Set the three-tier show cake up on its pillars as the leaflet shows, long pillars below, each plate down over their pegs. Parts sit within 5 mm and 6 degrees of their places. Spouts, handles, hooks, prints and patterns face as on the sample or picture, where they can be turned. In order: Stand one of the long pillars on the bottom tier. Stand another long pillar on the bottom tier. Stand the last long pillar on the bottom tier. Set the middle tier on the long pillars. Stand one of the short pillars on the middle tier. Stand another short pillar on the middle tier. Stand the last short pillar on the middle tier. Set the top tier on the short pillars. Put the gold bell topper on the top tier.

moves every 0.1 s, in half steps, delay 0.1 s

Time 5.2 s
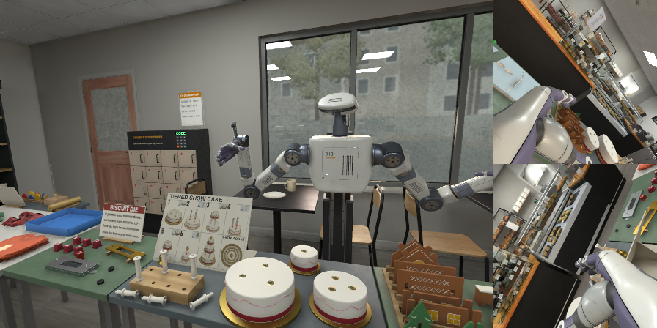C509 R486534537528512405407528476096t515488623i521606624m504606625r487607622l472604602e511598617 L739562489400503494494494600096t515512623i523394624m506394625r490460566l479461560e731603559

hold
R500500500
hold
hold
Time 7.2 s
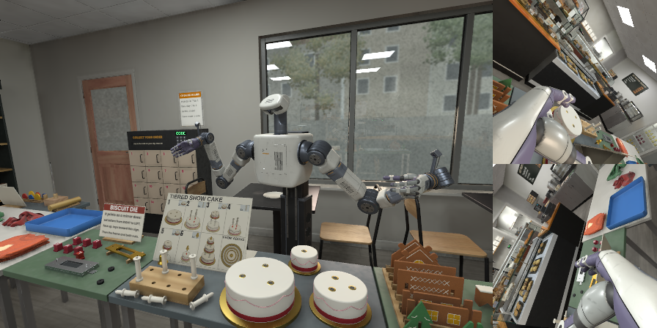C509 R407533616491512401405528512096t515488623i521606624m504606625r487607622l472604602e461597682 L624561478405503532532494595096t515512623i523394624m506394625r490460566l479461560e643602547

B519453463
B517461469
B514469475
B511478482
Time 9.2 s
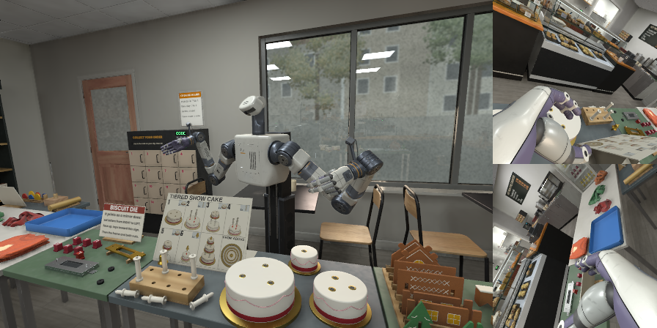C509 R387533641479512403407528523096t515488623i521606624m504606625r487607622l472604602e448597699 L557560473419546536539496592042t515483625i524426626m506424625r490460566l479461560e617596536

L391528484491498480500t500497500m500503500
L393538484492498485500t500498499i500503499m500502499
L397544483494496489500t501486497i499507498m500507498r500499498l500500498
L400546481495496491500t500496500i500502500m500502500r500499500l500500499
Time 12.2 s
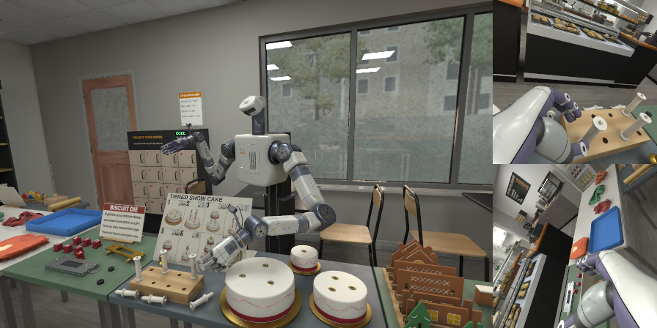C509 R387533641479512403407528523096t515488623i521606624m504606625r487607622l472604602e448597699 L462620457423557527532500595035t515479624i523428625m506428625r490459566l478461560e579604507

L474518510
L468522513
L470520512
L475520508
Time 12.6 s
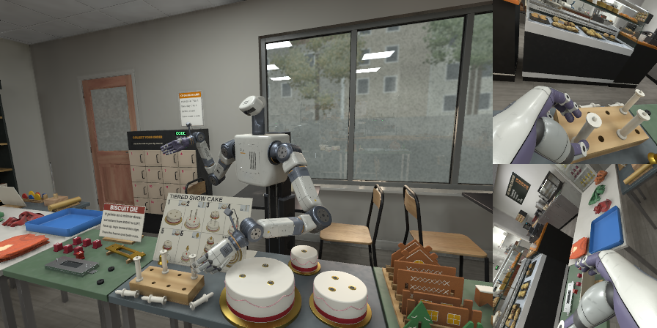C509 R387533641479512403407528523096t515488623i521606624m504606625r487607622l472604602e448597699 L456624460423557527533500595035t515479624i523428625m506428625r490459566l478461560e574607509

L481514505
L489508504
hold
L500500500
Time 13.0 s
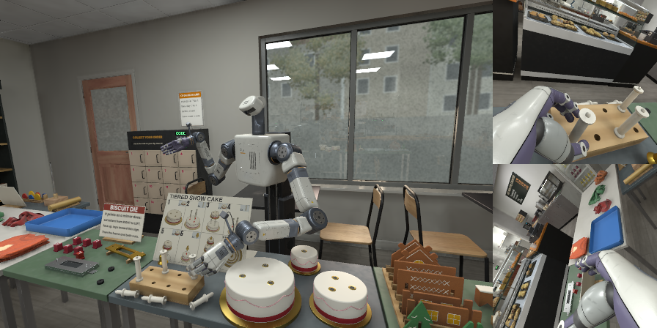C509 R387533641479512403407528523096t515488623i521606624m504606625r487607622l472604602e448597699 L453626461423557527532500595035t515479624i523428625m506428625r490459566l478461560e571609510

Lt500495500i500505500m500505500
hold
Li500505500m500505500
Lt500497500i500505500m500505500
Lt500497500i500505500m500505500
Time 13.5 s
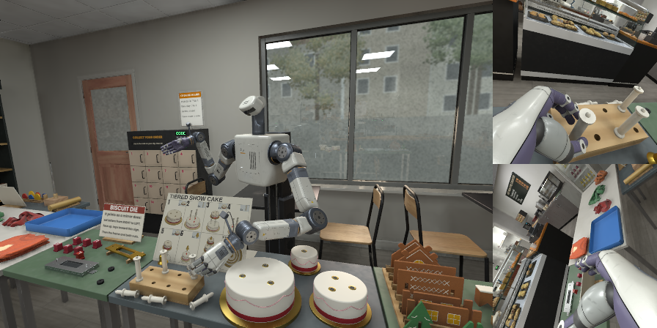C509 R387533641479512403407528523096t515488623i521606624m504606625r487607622l472604602e448597699 L453626461423557527532500595025t515474624i523434625m506433625r490459566l478461560e571609510

Lt500497500i500505500m500505500
Lt500497500i500505500m500505500
Lt500496500i500505500m500505500
Li500505500m500505500
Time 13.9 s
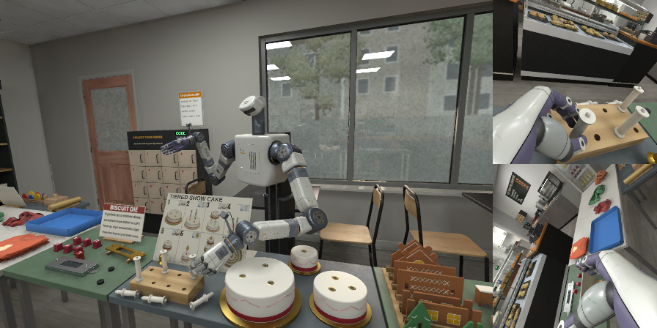C509 R387533641479512403407528523096t515488623i521606624m504606625r487607622l472604602e448597699 L453626461423557527532500595016t515471624i523440625m506440625r490459566l478461560e571609510

Lt500501500i500505500m501500500
Lt500496499i500502499m500502499
Lt501489497i499503498m500504498r500500498l501500498
Lt501484496i499505498m499506497r500500497
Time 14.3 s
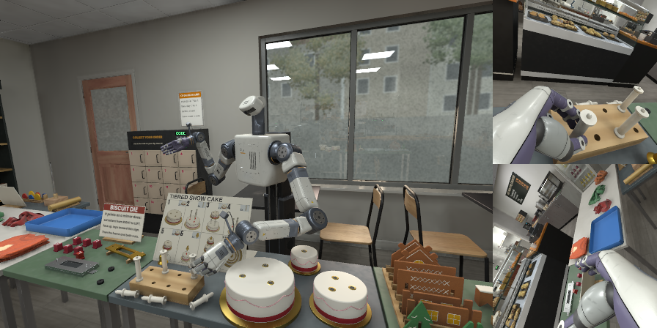C509 R387533641479512403407528523096t515488623i521606624m504606625r487607622l472604602e448597699 L453626461423557527532500595014t515471624i524443626m506441625r490459566l478461560e571609510

Li499506498m499506497l501499497
Lt501486496i499507498m500507497r500500497
Lr500500497l501500498
Lr500500497l500500498
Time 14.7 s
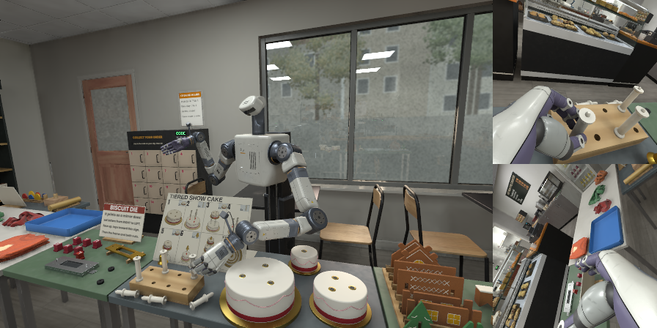C509 R387533641479512403407528523096t515488623i521606624m504606625r487607622l472604602e448597699 L453626461423557527532500595012t515469624i524443626m506441625r490459562l479460556e571609510

hold
Li498507497r500500497l500500498
L500496500
L500482500r500499497l500499498
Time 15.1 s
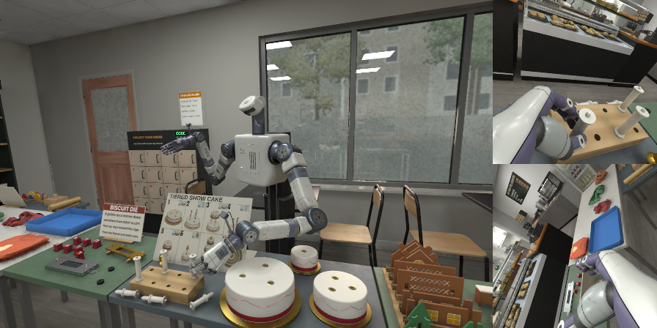C509 R387533641479512403407528523096t515488623i521606624m504606625r487607622l472604602e448597699 L453626461423557527532500595012t515469624i523443625m507441625r491460559l479460553e571609510

L500464500
L505446497
L513434494500498500500r499499499l500499499
L539432485500490500500
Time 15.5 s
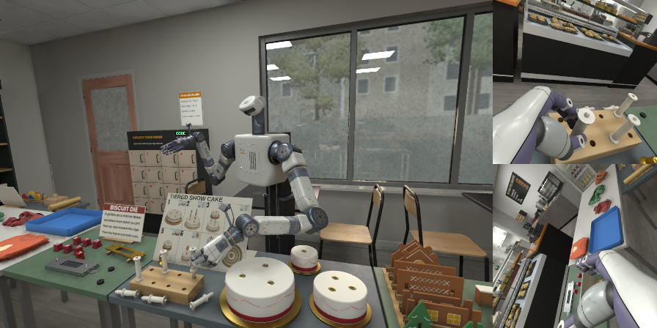C509 R387533641479512403407528523096t515488623i521606624m504606625r487607622l472604602e448597699 L454616460422557526532500595012t515469624i523443625m507441625r490459557l478459552e572607508

L562436477500484500500
L577442469500482500500
L584448466500482500500
L588456465500482500500
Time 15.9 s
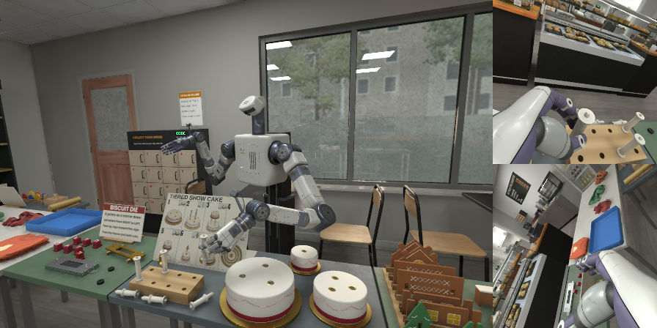C509 R387533641479512403407528523096t515488623i521606624m504606625r487607622l472604602e448597699 L470603453420558516519500598012t515469624i523443625m507441625r490458556l478458551e583603508

L588462463500482500500
L590468463500480500500
L593476461500480500500
L595482461500482500500
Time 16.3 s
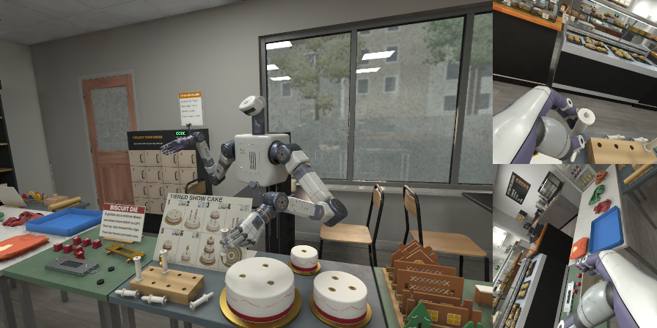C509 R387533641479512403407528523096t515488623i521606624m504606625r487607622l472604602e448597699 L489596445418558504505500600012t515469624i523443625m507441625r490458556l478458551e595598510

L595486461500480500500
L595496461500478500500
L593508461500478500500
L586522464500480500500e529502537
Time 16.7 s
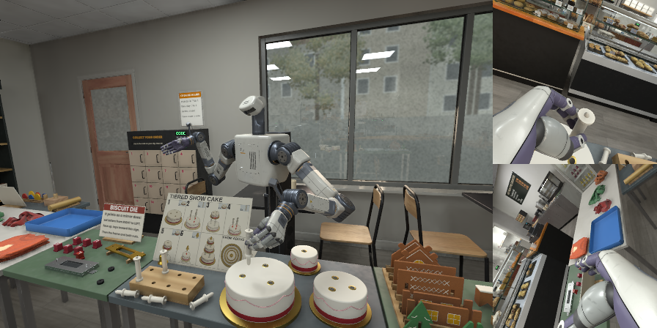C509 R387533641479512403407528523096t515488623i521606624m504606625r487607622l472604602e448597699 L509595436418557492490500599012t515469624i523443625m507441625r490458556l478458551e604597517

L573532470500482500500
L545538480500488500500
L517536492
L502522498
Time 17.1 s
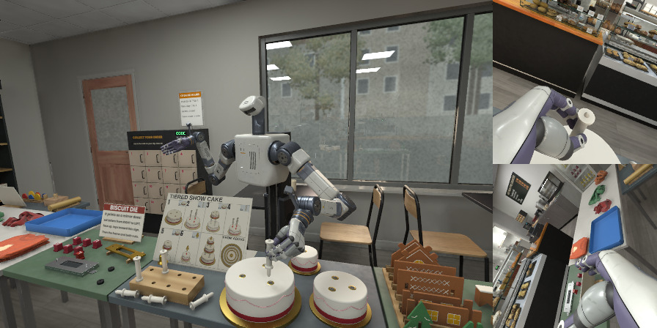C509 R387533641479512403407528523096t515488623i521606624m504606625r487607622l472604602e448597699 L520602431419557485481500598012t515469624i523443625m507441625r490458556l478458551e606599523

hold
hold
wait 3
L498500500
hold
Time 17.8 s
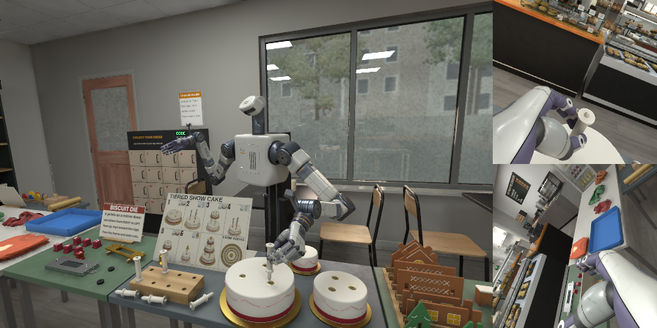C509 R387533641479512403407528523096t515488623i521606624m504606625r487607622l472604602e448597699 L520603431420557485481500598012t515469624i523443625m507441625r490458556l478458551e606599523

hold
hold
L500502500501500496500
L500504498501500494500
L500508498501500494500
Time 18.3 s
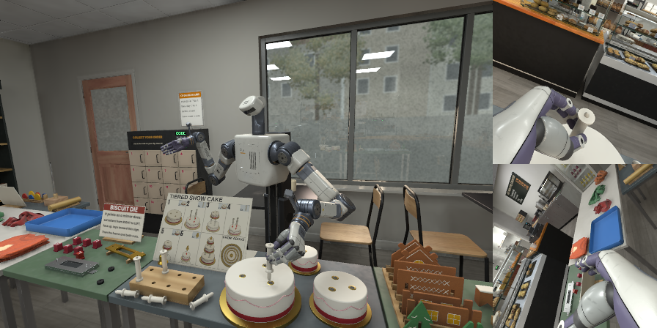C509 R387533641479512403407528523096t515488623i521606624m504606625r487607622l472604602e448597699 L520603431421559485481500598012t515469624i523443625m507441625r490458556l478458551e606599523

L500512498503500496500
L500514500
L500512500
L500508500
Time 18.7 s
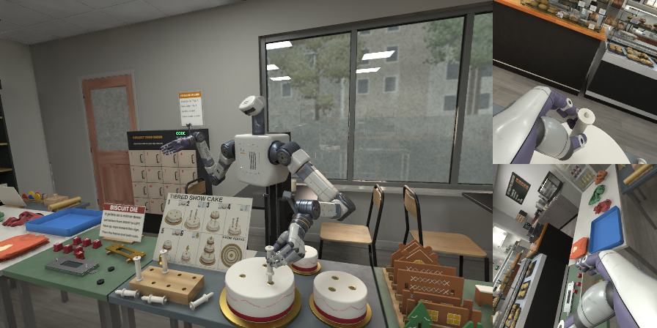C509 R387533641479512403407528523096t515488623i521606624m504606625r487607622l472604602e448597699 L520606431422561486481499598012t515469624i523443625m507441625r490458556l478458551e606599523

hold
hold
L500510500t501483494m499509496r500499500
L500518500t502476491i498511496m499512494
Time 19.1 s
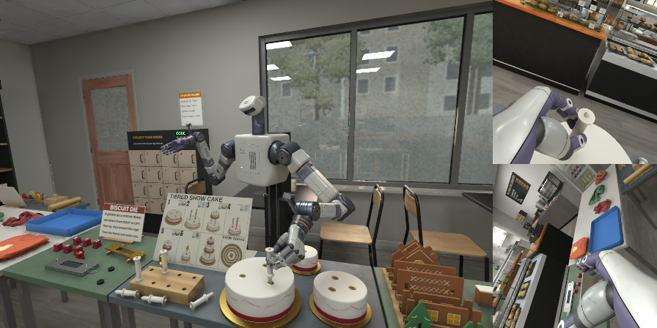C509 R387533641479512403407528523096t515488623i521606624m504606625r487607622l472604602e448597699 L520607431422561486481499598012t515469624i523443625m507441625r490458556l478458551e606599523

L500522500m499513494
L500524500t502476491i498512496r500499499
L500524500m498513494
L500520500
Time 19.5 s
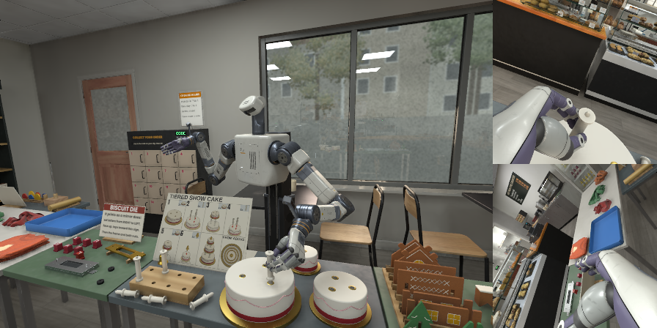C509 R387533641479512403407528523096t515488623i521606624m504606625r487607622l472604602e448597699 L520610431422560485481500598011t515468624i524443625m507442625r490457556l478458551e605601524

L500514500
hold
hold
hold
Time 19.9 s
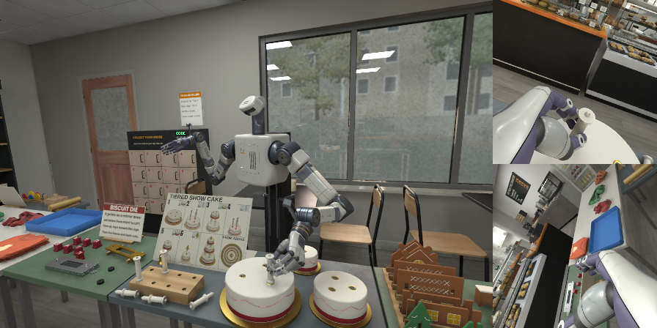C509 R387533641479512403407528523096t515488623i521606624m504606625r487607622l472604602e448597699 L520612431422560485481500598011t515468624i524443626m506442625r490457556l478458551e605601524

L500510500t502479492i498510496m499511495
L500514500t501481493i498509496m499510495
L498516502t501483494i499508497m500509496
L498514502500500498500t501484495
Lm500508497
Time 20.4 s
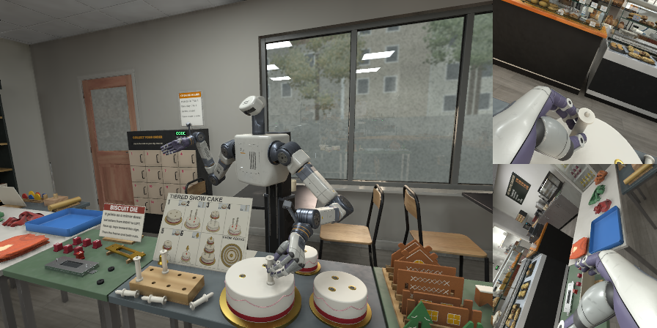C509 R387533641479512403407528523096t515488623i521606624m504606625r487607622l472604602e448597699 L520613431422560485481500598011t516468624i524443625m506442625r490457556l478458551e605602525

Lt500485495i498507498
L500504500
L500498500
L500496500
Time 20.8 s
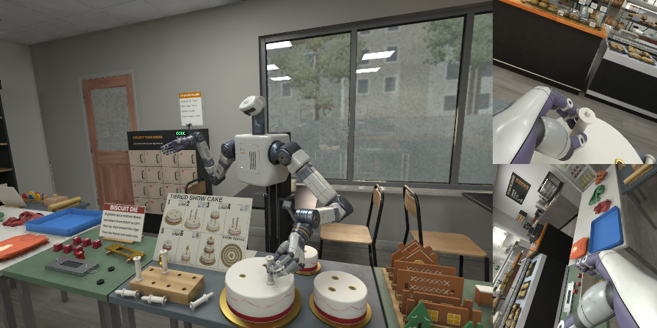C509 R387533641479512403407528523096t515488623i521606624m504606625r487607622l472604602e448597699 L520613431422561485481500598011t516468624i524443626m507441625r490457556l478458551e605601525

Lt500486496m499508497
hold
hold
Lt501493498i500503499m500504498
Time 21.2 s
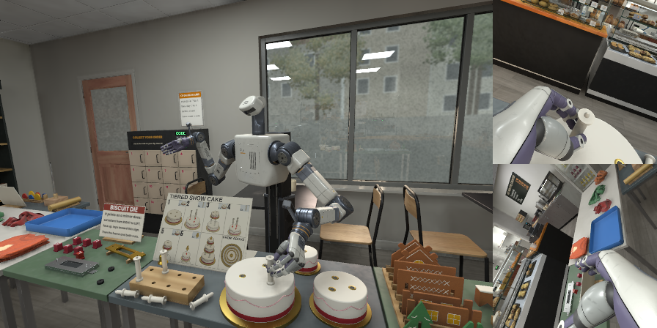C509 R387533641479512403407528523096t515488623i521606624m504606625r487607622l472604602e448597699 L520613431422561485481500598012t514469624i524443626m506441626r490457556l478458551e605601525

Lt501500500i500499500m501500500
Lt500502500i500497500m500498500
Lt500503500i500496500m500496500
Lt500508500i500489500m500490500r500501502l500501501
Lt501506500m500491500r500504503l500500503
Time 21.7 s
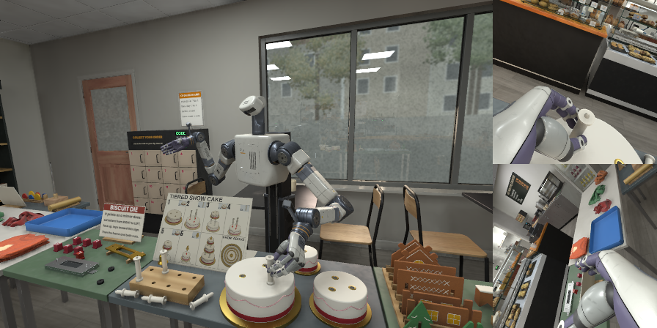C509 R387533641479512403407528523096t515488623i521606624m504606625r487607622l472604602e448597699 L520613431422561485481500598018t514472624i524439626m506438626r490457556l478458551e605601525

Lt501502500i500494500m500495500r500501505l500501504
Lr500501503
Lr500500502l501503504
Lt500499500r500499504l501502503
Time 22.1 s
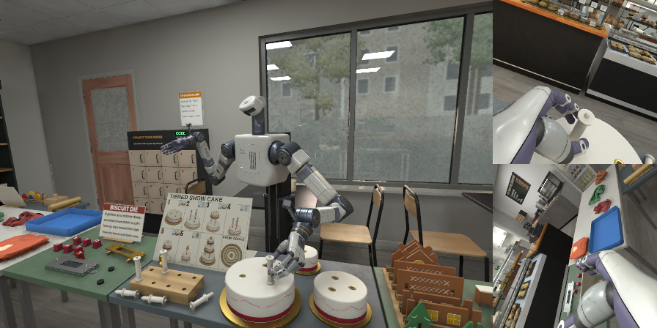C509 R387533641479512403407528523096t515488623i521606624m504606625r487607622l472604602e448597699 L520613431422561485481500598030t515476624i524431626m506431626r490459561l478460556e605601525

Lr500499504l501501503
hold
Lr500500502
L506496501r500501501l500500501
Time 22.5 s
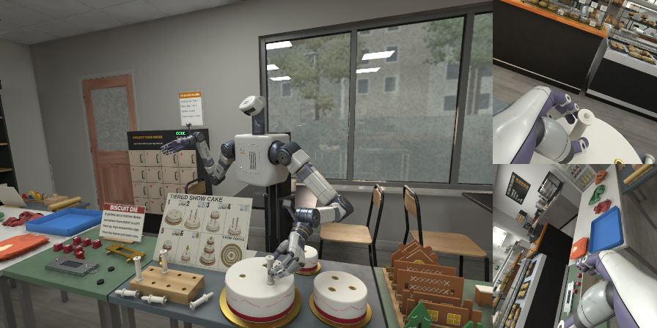C509 R387533641479512403407528523096t515488623i521606624m504606625r487607622l472604602e448597699 L520613431422561485481500598029t515475624i524431626m506431626r490459565l479461559e605601525

L516488502
L527478506r500501501e525482506
L537472508e533476509
L535470507e529478510
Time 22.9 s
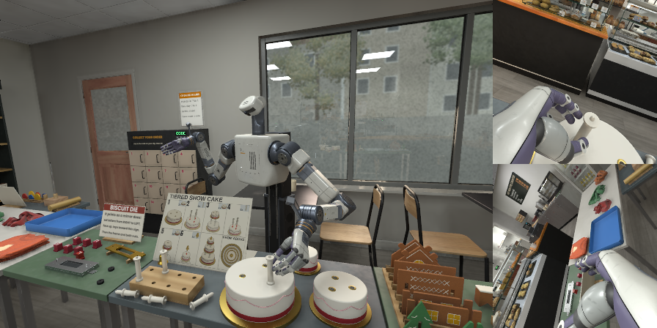C509 R387533641479512403407528523096t515488623i521606624m504606625r487607622l472604602e448597699 L525609432422561485481500598029t515475624i524431626m506431626r490460566l479461560e610598526

L529476506e523482509
L518486505
L508494501
hold
